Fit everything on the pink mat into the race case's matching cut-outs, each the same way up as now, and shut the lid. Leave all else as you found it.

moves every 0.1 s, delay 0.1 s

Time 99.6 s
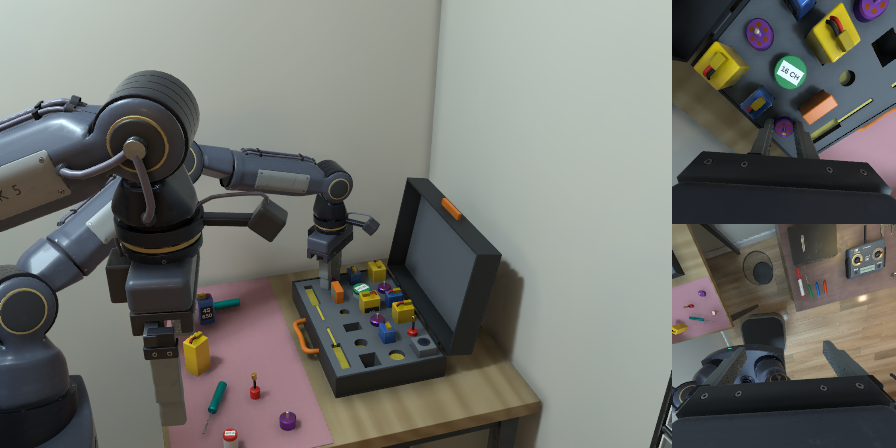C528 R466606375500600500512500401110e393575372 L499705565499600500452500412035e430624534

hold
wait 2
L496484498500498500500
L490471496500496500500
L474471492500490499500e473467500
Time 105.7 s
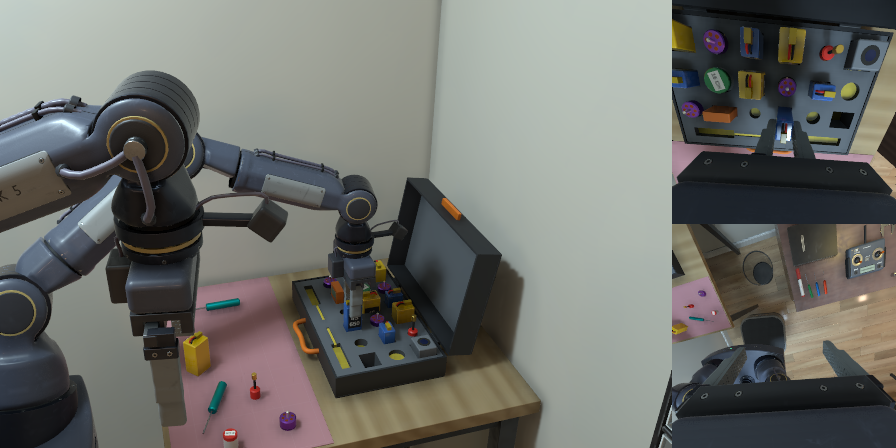C528 R466606374500600500512500401110e393575372 L509697528499600500529500404022e436613519

L499510500
L499508500
L498506499500500500511
L499503499
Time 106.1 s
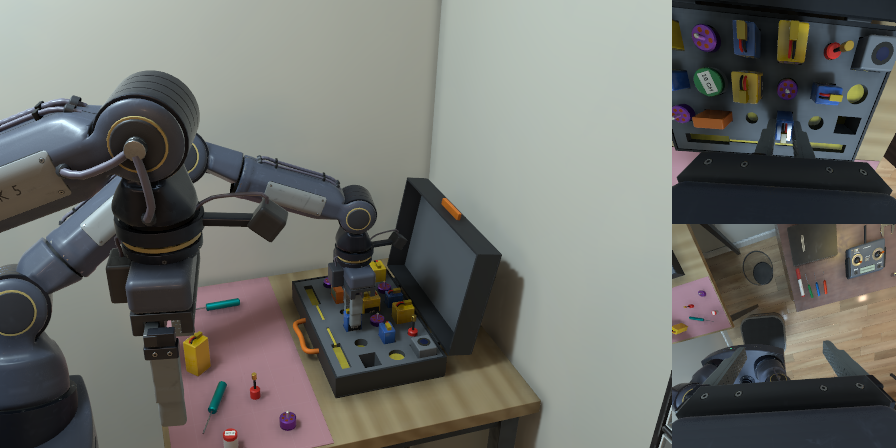C528 R466606374500600500512500401110e393575372 L509702528499600500529500404022e437615519

L499501500
hold
hold
L499499499
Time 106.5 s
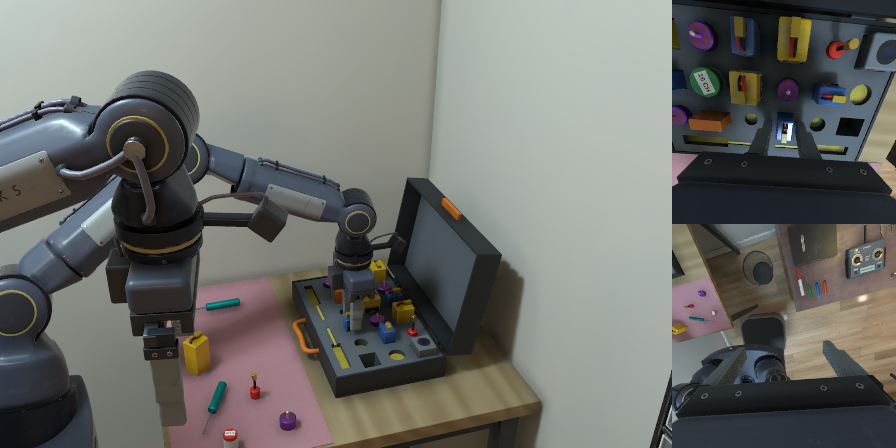C528 R466606374500600500512500401110e393575372 L509703528499600500529500404033e437615519

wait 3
L496483499500501500500
L488469497500504500500
L469470491500509500500e470470505
L450481487500515500523
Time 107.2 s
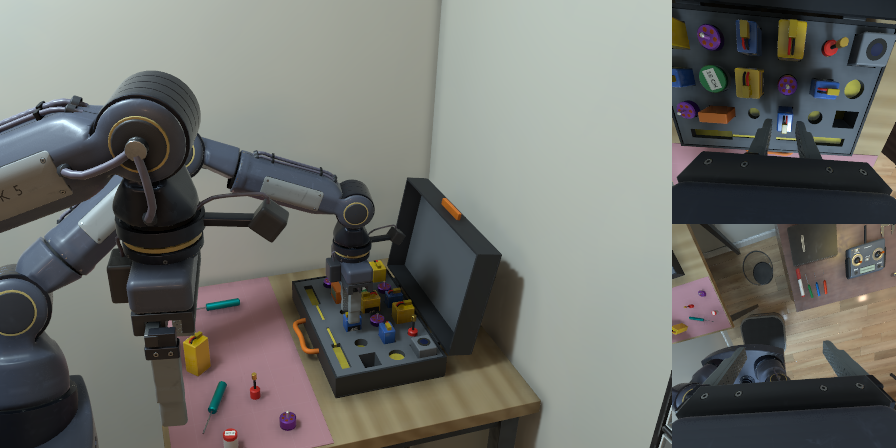C528 R466606374500600500512500401110e393575372 L506695527499600500525500403033e430608520

L441490485500520500500
L440495484500522500500
L439498483500524500500
L438499484500524500500
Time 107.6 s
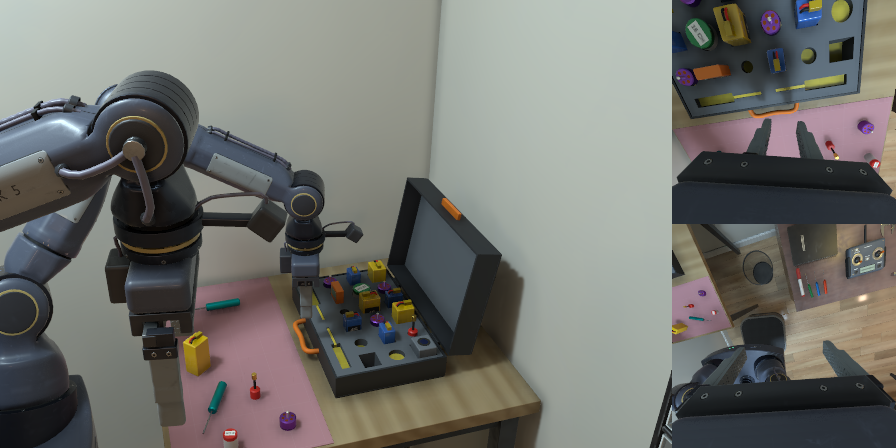C528 R466606374500600500512500401110e393575372 L485691521500600500500500400043e415596521

L438500484499525500500
L438500484499524501500
L440501484500521501500
L441502484500519500500
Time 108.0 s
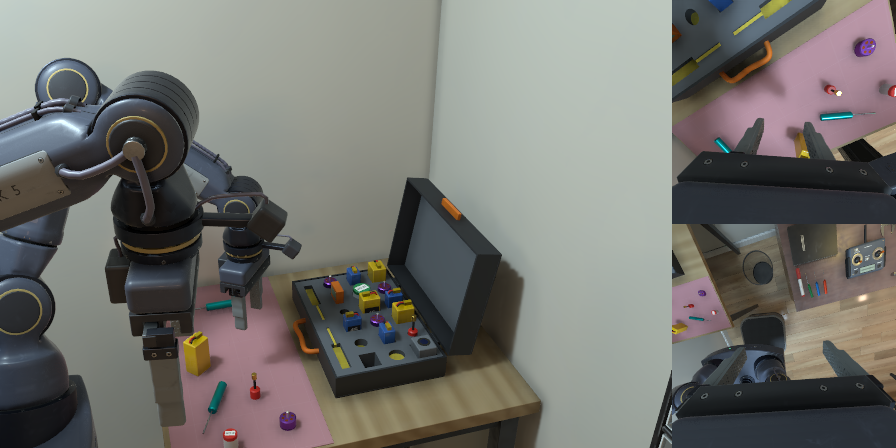C528 R466606374500600500512500401110e393575372 L459692515501600500465500406056e396587518

L453503487500514500500
L468504491499509501500
L485503496499504501500
L495501499
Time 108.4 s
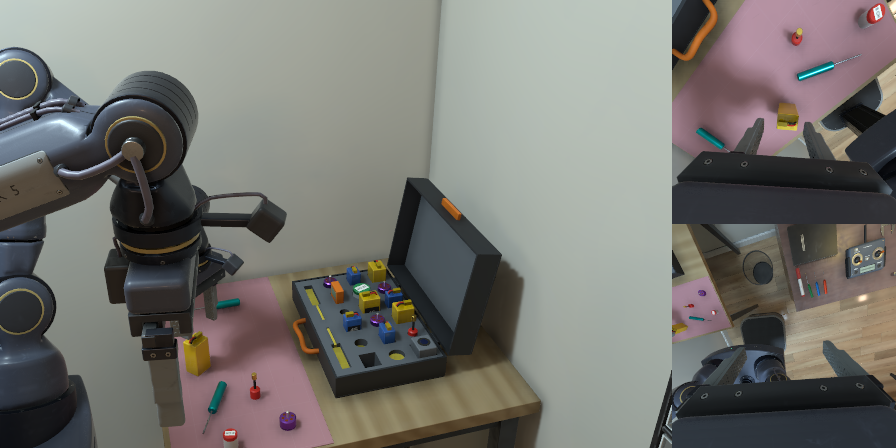C528 R466606374500600500512500401110e393575372 L440693509501600500446500416056e382581512

hold
hold
L499509500501498500500
L498519500501497500500
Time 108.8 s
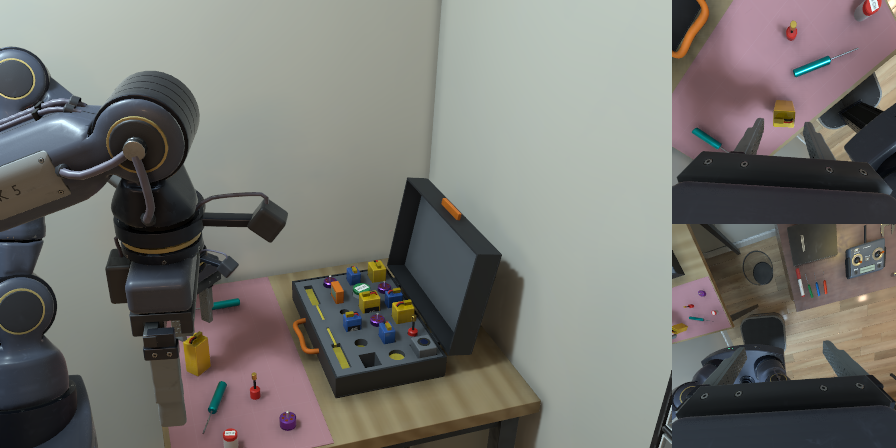C528 R466606374500600500512500401110e393575372 L439695509500600500446500416056e382582512

L498522500
L499519500500499500471
L499513500
L499506500
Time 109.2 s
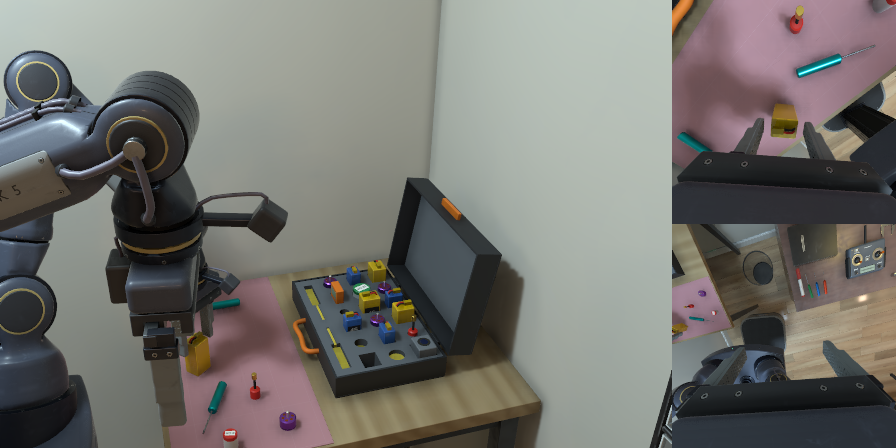C528 R466606374500600500512500401110e393575372 L438703509500600500448500415056e388584516

hold
hold
hold
hold
hold
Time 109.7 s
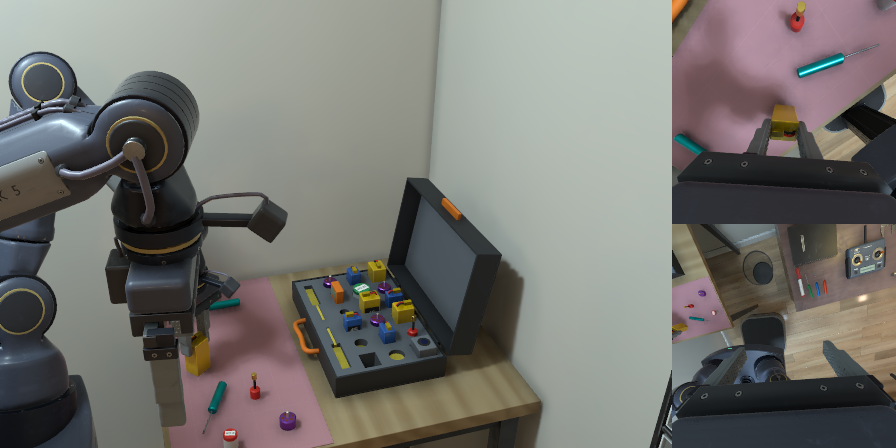C528 R466606374500600500512500401110e393575372 L438704509500600500448500415036e389584516

L504484499500498500500
L511469498500495500500
L526466497500490500500
L542471496500486500500
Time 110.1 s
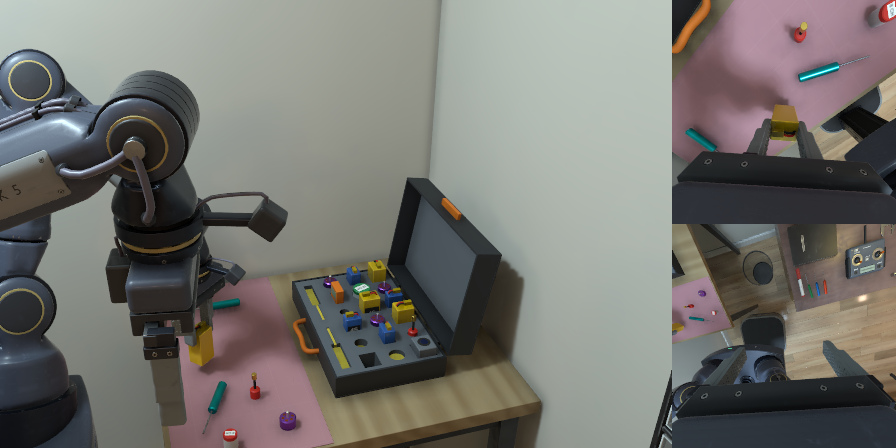C528 R466606374500600500512500401110e393575372 L442696509500600500453500412036e386583514

L553482496500484500500
L557489496500483499500
L558495495500481499500e544519509
L556497495500481499500
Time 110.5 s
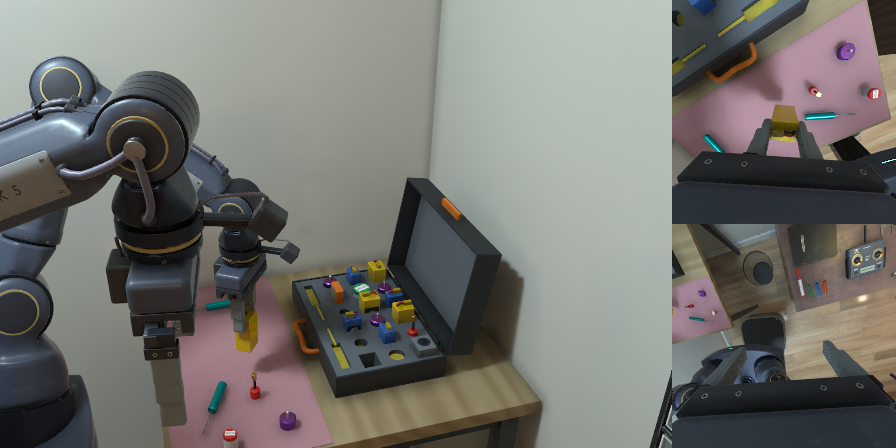C528 R466606374500600500512500401110e393575372 L467689507499600500478500402036e402588517

L557499495500480499500
L557499495500480499500
L557499495500481499500
L558499495500483499500
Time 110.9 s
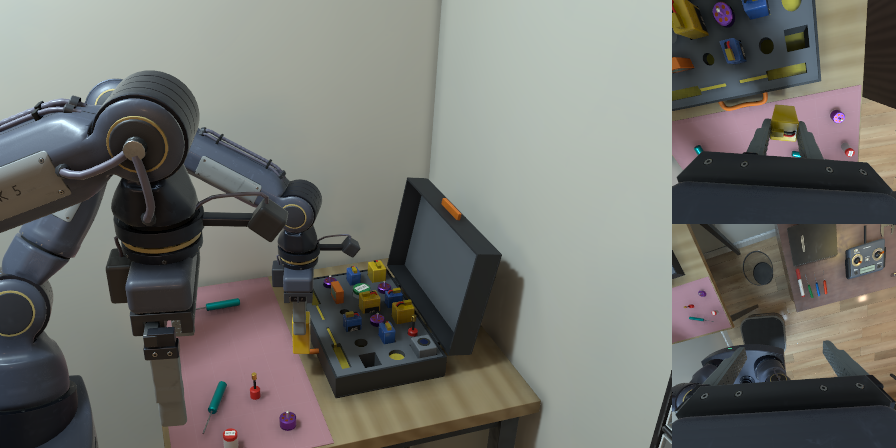C528 R466606374500600500512500401110e393575372 L489689505500600500504500400036e417595517

L557501495500485499500
L554502496500486499500
L539505497500490499500
L524507498500495499500
